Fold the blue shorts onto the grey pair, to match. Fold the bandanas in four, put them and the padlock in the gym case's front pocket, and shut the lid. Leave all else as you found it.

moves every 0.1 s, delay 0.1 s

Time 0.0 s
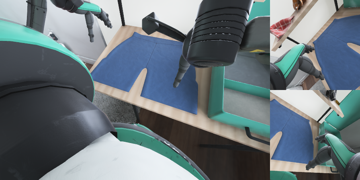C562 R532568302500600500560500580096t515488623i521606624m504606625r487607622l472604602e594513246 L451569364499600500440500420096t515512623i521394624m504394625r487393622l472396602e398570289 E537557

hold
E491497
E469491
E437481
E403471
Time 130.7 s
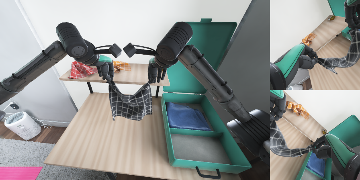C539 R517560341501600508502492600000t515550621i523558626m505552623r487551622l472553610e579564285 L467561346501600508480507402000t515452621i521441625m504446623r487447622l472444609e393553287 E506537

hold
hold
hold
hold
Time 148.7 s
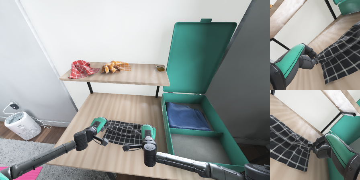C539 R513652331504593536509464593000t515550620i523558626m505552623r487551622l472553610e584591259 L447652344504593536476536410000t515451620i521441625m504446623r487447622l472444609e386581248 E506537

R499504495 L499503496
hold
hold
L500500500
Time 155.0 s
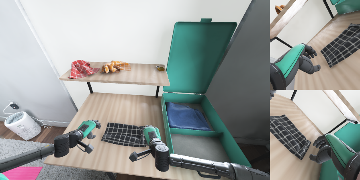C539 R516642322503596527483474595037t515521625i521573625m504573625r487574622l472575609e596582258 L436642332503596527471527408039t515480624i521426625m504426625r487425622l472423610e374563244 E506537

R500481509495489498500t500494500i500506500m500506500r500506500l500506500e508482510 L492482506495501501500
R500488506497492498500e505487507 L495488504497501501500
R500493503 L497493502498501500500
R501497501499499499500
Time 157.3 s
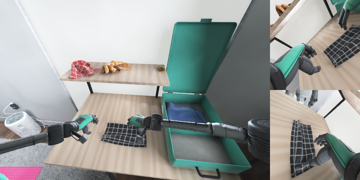C539 R498646336498599510422492563072t515503625i521591626m504590625r487591622l472592608e585565281 L433635334503598521469520407044t515483624i521423625m504423625r487423622l472421610e372552249 E506537

R484511511497485498500i500506500m500506500r500506500l500505498e465480522
R485509512497485498500t500494500i500506500m500506500r500506500l500506498e467492514
R483509512498485499500t500495500i500504500m500505500r500505500l500504498e472513504
R482510511498485500500t500495499i500504500m500506500r500506500l500503498
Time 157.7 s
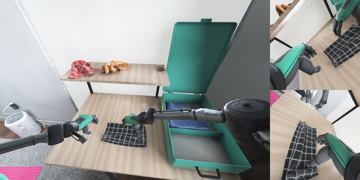C539 R491651341499600506410497544088t515495625i521599626m504598625r487599622l472599605e572558290 L433635334503598521469520407044t515483624i521423625m504423625r487423622l472421610e372552249 E506537

R482511510497485499500i500504499l499504498
R484511509498485499500t500496499i500504499m500505500r500504500l499505497
R486512507498487499500
R491512506499491500500r500502500
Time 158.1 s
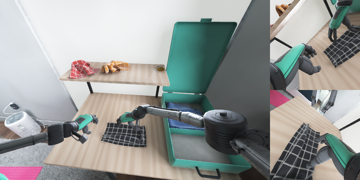C539 R484655345499600501403499524096t515490624i521603625m504604626r487605622l472602604e559569288 L433635334503598521469520407044t515483624i521423625m504423625r487423622l472421610e371552249 E506537

R495510504500495500500
R498509502
R499505501
R500502500
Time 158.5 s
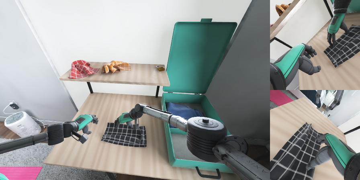C539 R481660347499600500401499515096t515488623i522606624m504606626r487607622l472601604e547573286 L433635334503598521469520407044t515483624i521423625m504423625r487423622l472421610e372552249 E506537

R501500500500499500500
hold
R500500500
hold
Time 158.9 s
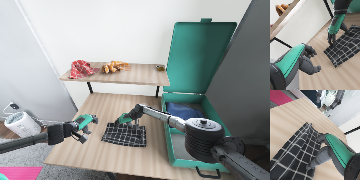C539 R481661347499600500401499514096t515488623i522606624m504606626r487607622l472601604e546574286 L433635334503598521469520407044t515483624i521423625m504423625r487423622l472421610e372552249 E506537

hold
hold
R500502500
R501503500
R500503500
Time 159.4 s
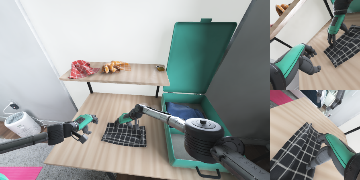C539 R481661347499600500401499514096t515488623i522606624m504606626r487607622l472601604e546574285 L433635334503598521469520407044t515483624i521423625m504423625r487423622l472421610e372552249 E506537

R500503500
R500503500
R500503500
R500503500
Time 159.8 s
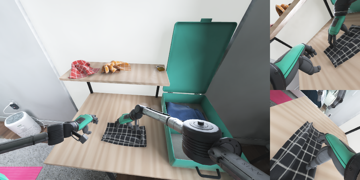C539 R481663347499600500401499514096t515488623i522606624m504606626r487607622l472601604e544574285 L433635334503598521469520407044t515483624i521423625m504423625r487423622l472421610e372552249 E506537

R500503500
R501503500
R501503500
R500503500
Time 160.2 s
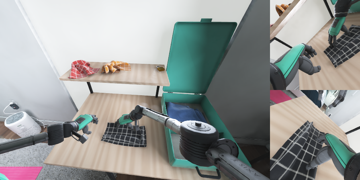C539 R481664347499600500401499514096t515488623i522606624m504606626r487607622l472601604e542575284 L433635334503598521469520407044t515483624i521423625m504423625r487423622l472421610e372552249 E506537

R500500500
hold
hold
hold
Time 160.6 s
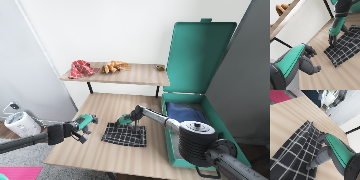C539 R481664347499600500401499514096t515488623i522606624m504607625r487607622l472601604e542575284 L433635334503598521469520407044t515483624i521423625m504423625r487423622l472421610e372552249 E506537

hold
Rm501500500
hold
R500500499
hold
R500499498
R499499496500500499500
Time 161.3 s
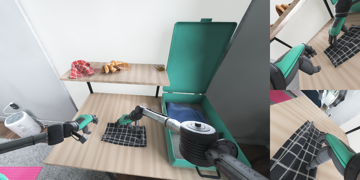C539 R481664347499600500401499514096t515488623i522606624m504607625r487607622l472601604e542575284 L433635334503598521469520407044t515483624i521423625m504423625r487423622l472421610e372552249 E506537

R499499493
R499498491m499500500
R499498488500501500500
R499499487e519503499
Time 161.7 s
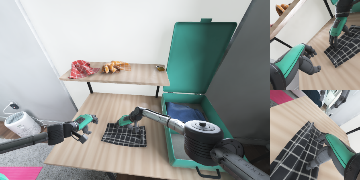C539 R481664344500600500401500514096t515488623i522606624m504607625r487607622l472601604e547575285 L433635334503598521469520407044t515483624i521423625m504423625r487423622l472421610e372552249 E506537

R499499484e518504498
R498500483e517501499
R498500483e515499500
R498500483
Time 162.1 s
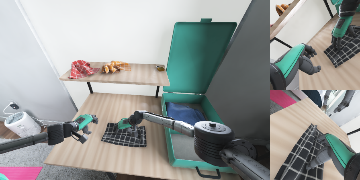C539 R480664337500600500401500515096t515488623i522606624m504607625r487607622l472601604e556576284 L433635334503598521469520407044t515483624i521423625m504423625r487423622l472421610e371552249 E506537

R499499483
R499500483
R498500483
R499499483m500499500
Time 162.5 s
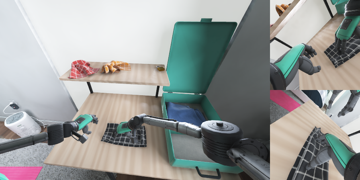C539 R479663331500600500401500515096t515488623i521606624m504607625r487607622l472601604e560575284 L433635334503598521469520407044t515483624i521423625m504423625r487423622l472421610e372552249 E506537

R498497485
R499495487i500499500l500502499
R499493491t500501501m500499500r500498500
R500492495t501500500i500497501r500499500l500501500
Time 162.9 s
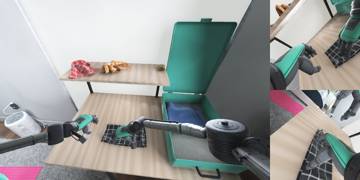C539 R479662325500600500401500515096t515488623i521605624m504606625r487607622l473601604e564574285 L433635334503598521469520407044t515483624i521423625m504423625r487423622l472421610e372552249 E506537

R500491500t500502500i500496501r500495500l500499501
R500491505t500511503i499491502m500497500r500491500l500495503e500493504
R500491508t500505501i500497500r500499499l500499500
R500492509t500504501i500499500m500495500r500498499l500499501
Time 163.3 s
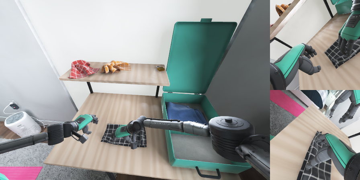C539 R479659325500600500401500515092t515494625i521598626m504604625r487599622l472599605e565570286 L433635334503598521469520407044t515483624i521423625m504423625r487423622l472421610e372552249 E506537

R500492509t500501499i500499499m500495500r500498500l500499501
R500492509t500503500m500495500r500496500l500501500
R501491509t500503500i500496500m500495500r500495500l500498501
R501492510t500501500i500499500m500499500r500495500l500496502
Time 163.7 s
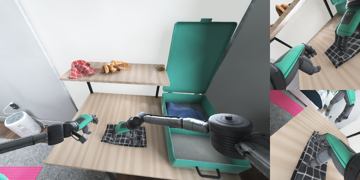C539 R479656328500600500401500515086t515497625i521596625m504598625r487598622l472599605e565570287 L433635334503598521469520407044t515483624i521423625m504423625r487423622l472421610e372552249 E506537

R501492510t500509501i500494501m500498500r500495500l500494503
R500493509t500501500i500497500m500497500l500499500
R500493507t500502499i500496500m500495500r500497500l500497501
R500494506t500500499i500498500m500495500
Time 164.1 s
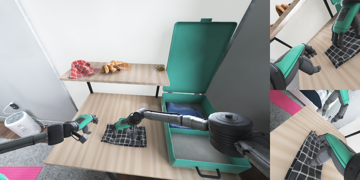C539 R479653332500600500401500515076t515502625i521592626m504595625r487592621l473594607e564569287 L433635334503598521469520407044t515483624i521423625m504423625r487423622l472421610e372552249 E506537

R500496504t500502500i500498500m500496500
R500498502t500504500i500497500m500498500
R500499501t500511500i500494500m500497500
Rt500502500i500499500m500499500
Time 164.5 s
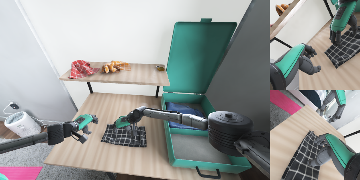C539 R479651334500600500401500515071t515503625i521589626m504590625r487590621l472592608e564568288 L433635334503598521469520407044t515483624i521423625m504423625r487423622l472421610e372552249 E506537

Rt500498500i500502500l500499501
hold
Rr500499500
R501501500
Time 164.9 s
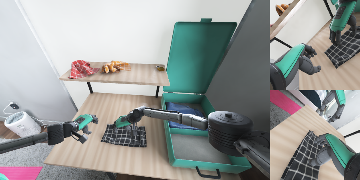C539 R479651334500600500401500515068t515505625i521589626m504589625r487590621l472591608e563568288 L433635334503598521469520407044t515483624i521423625m504423625r487423622l472421610e372552249 E506537

R501502501m500499500l500501500
R502505503500499500500t500501500r500497500l500499500
R503509505500498500500t500507500i500497500m500498500r500496500
R504512506500497500500t500502500i500498500m500497500r500497500l500498500
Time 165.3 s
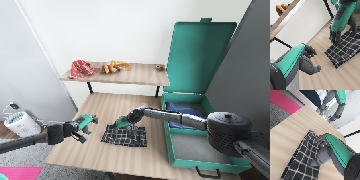C539 R479652335500600500401500515069t515505625i521589626m504588625r487589621l473590609e563569287 L433635334503598521469520407044t515483624i521423625m504423625r487423622l472421610e372552249 E506537

R504514507t500504500i500498500m500498500r500498500l500498500
R503515505500498500500t500511500i500494500m500496500
R501514503t500501500i500499500m500499500r500499500
R500513501t500507500i500495500m500496500
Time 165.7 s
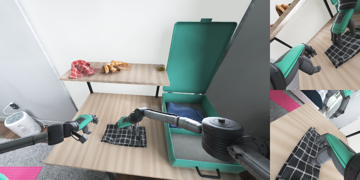C539 R481658337500600500401500511059t515511625i521585626m504585625r487586621l473587609e559573286 L433635334503598521469520407044t515483624i521423625m504423625r487423622l472421610e372552249 E506537

R500511501t500495500i500501500m500501500
R501509500m500501500
R500505500m500501500
R500502500
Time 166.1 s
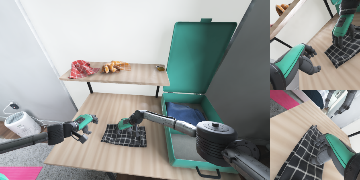C539 R481663338500600500401500511057t515512625i521584626m504584625r487585621l473587609e555576284 L433635334503598521469520407044t515483624i521423625m504423625r487423622l472421610e372552249 E506537

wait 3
R500500500
R500501500
R500502500
R500503500
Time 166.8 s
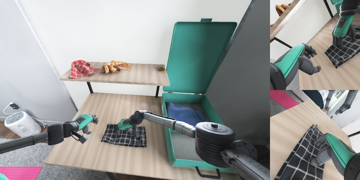C539 R481663338500600500401500511059t515510625i521584626m504584625r487585621l473587609e555576284 L433635334503598521469520407044t515483624i521423625m504423625r487423622l472421610e372552249 E506537

R500503500
R500503500
hold
Rm500501500
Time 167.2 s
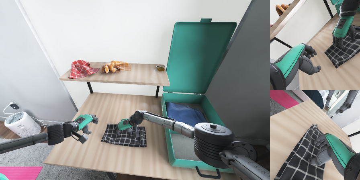C539 R481664338500600500401500511060t515509625i521584626m504584625r487585621l473587609e554577284 L433635335503598521469520407044t515483624i521423625m504423625r487423622l472421610e372552249 E506537

Ri500499500m500499501r500498500l500498500
Rt500503500m500499500r500494500l500495500
R501503499t500513499i500494500m500497500l500495500
Rt501523497i500489499m500494499r500496500
Rt502528495i500486498m500492499r500497500l500497500
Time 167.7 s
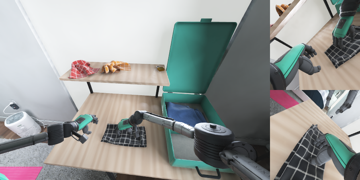C539 R481664338500600500401500511053t515514624i521581626m504582625r487580621l473581609e554577284 L433635335503598521469520407044t515483624i521423625m504423625r487423622l472421610e372552249 E506537

Rt502522495i500486498m500490499r500494500l500494500
Rt500508498i500491499m500492500r500492500l500492500
Rt499498501i500497500m500496500r500495500l500495500
Rt499488503i500504501m500502501r500500501l500501500
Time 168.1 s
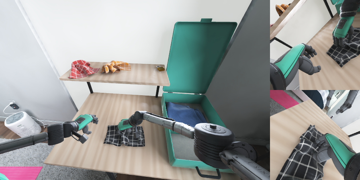C539 R481664338500600500401500511016t517538620i521567624m504571624r487573622l473574609e554577283 L433635334503598521469520407044t515483624i521423625m504423625r487423622l472421610e372552249 E506537

Rt499482504i500508502m500505502r500504500l500505500
Rt499484503i500509502m500506502r500504500
Rt499488502i500509501m500506501
Rt499491501i500507501
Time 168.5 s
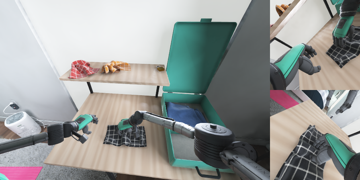C539 R481664338500600500401500511037t515522624i521574625m504574625r487576622l473578609e554577284 L433635335503598521469520407044t515483624i521423625m504423625r487423622l472421610e371552249 E506537

Rt500493500i500505500m500503500
Rt500498500i501500500m500500501r500498500l500499500
Rt500504500i500498500m500499500r500495500l500495500
Rt501513498i500494499m500497499
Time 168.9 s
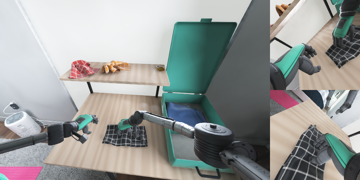C539 R481664338500600500401500511045t515517624i521577626m504577625r487575622l473578609e554577284 L433635335503598521469520407044t515483624i521423625m504423625r487423622l472421610e372552249 E506537

Rt502522496i500489498m500495499
Rt502526493i500486497m500493498
Rt502521494i500487498m500493499r500498500l500498500
Rt501510497m500494500r500496500l500495500
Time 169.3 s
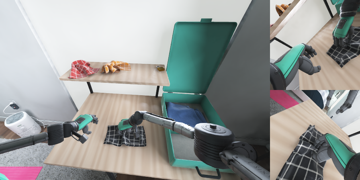C539 R481664338500600500401500511012t517541619i521565623m504570623r487571622l473574609e554577283 L433635334503598521469520407044t515483624i521423625m504423625r487423622l472421610e372552249 E506537

R501502500t500499502i500498501m500497501r500494500l500494500
Rt499493504i500501501r500494500l500494500
R501503500t499491504r500495500l500495500
Ri500502501
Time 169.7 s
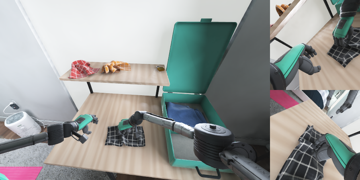C539 R481664338500600500401500511007t516542621i521561624m504566624r487565622l473567609e554577284 L433635335503598521469520407044t515483624i521423625m504423625r487423622l472421610e372552249 E506537

Rt499494502i500503501m500500501r500499500l500499500
Rt499491502i500505502m500501502r500503500l500503500
Rt499488502i500506501m500502501r500505500l500505500
Rt499489502i500506501r500505500l500505500
Rt499490502i500506501m499503501
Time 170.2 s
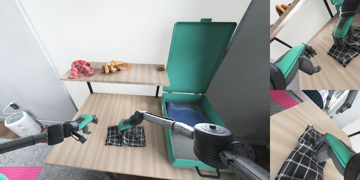C539 R481664338500600500401500511016t515534623i521563624m504566624r487566622l473567609e554577284 L433635335503598521469520407044t515483624i521423625m504423625r487423622l472421610e372552249 E506537

R501503499t500494502i500503501m499501501r500498500l500499500
R502503499t500499501r500495500l500495500
R502503500t501506499i500497500m500499500
Rt501512497i500494499m501497499r500497500
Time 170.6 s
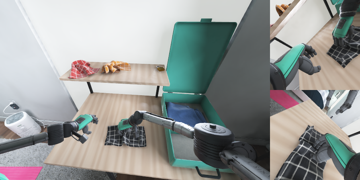C539 R481664338500600500401500511022t515530624i521567625m504567625r487566622l473568609e554577284 L433635335503598521469520407044t515483624i521423625m504423625r487423622l472421610e372552249 E506537

Rt501514496i500492498m501496499r500498500l500498500
Rt502518493i500489497m500494498r500498500
Rt502516493i500490497m500494498r500498500l500498500
Rt502514494i500491497m500494499r500498500l500498500
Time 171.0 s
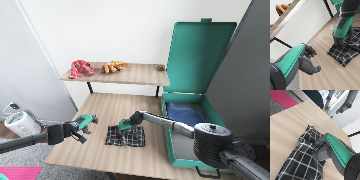C539 R481664338500600500401500511003t516544620i521560623m504563624r487562622l473564609e554577283 L433635334503598521469520407044t515483624i521423625m504423625r487423622l472421610e372552249 E506537

R501502499t502514494i499491497r500498500l500498500
R501503499t502514494i499490497m500495499l500498500
Rr500498500l500498500
Rt501512495i500491497l500498500
Rt502513495i500490497m500495499r500498500
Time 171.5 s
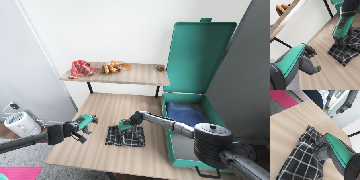C539 R481664338500600500401500511000t516545620i521559624m504561624r487559622l472561609e554577284 L433635335503598521469520407044t515483624i521423625m504423625r487423622l472421610e371552249 E506537

R501503500t502516493i500489496m500494498
Ri499488496l500499500
Rt502517492i499487496m501493498r500499500
Rl500499500
R501503500r500499500l500499500
R501503500t502518491i500487495r500499500l500499500
Rm500493497r500499500l500499500
hold
R501502499
hold
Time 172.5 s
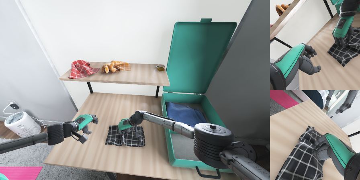C539 R481664338500600500401500511000t516545621i521559625m505560624r487556622l472558609e554577284 L433635334503598521469520407044t515483624i521423625m504423625r487423622l472421610e371552249 E506537

hold
hold
R501500499
R501495499
R500489500i499486495r500499500
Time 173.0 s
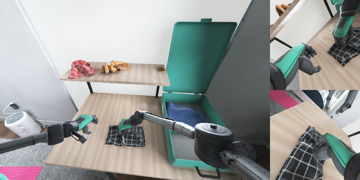C539 R481664338500600500401500511000t516545621i521559625m504560624r487556622l472558609e554577284 L433635334503598521469520407044t515483624i521423625m504423625r487423622l472421610e372552249 E506537

R500482500t502519491
R500477499
R501474500l500499500
R500474500m500493498
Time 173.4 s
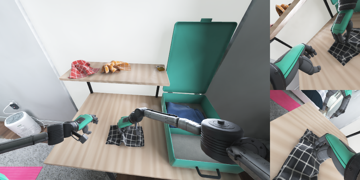C539 R481656338500600500401500511000t516545621i521560625m504560624r487555622l472558609e559574285 L433635334503598521469520407044t515483624i521423625m504423625r487423622l472421610e372552249 E506537

R500474500
R500473500i499485494m500492497r500499500e511483507
R501473500t502520491l500499500
R501473499
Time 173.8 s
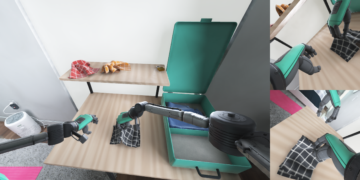C539 R481645338500600500401500511000t516545621i521560625m504559625r487555622l472557609e564568288 L433635334503598521469520407044t515483624i521423625m504423625r487423622l472421610e372552249 E506537

R502474499t502520490
R504473498i499484494
R509474497500500502500
R514474495500500503500
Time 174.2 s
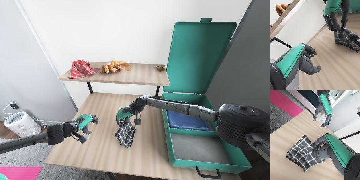C539 R483633337499600501401499511000t516546622i521560625m504560625r487554622l472556609e571561289 L433635334503598521469520407044t515483624i521423625m504423625r487423622l472421610e372552249 E506537

R520475493500500503500e528488495
R523474492500500504500e531487492
R525475491499500504500r500499500
R525475491499500504500
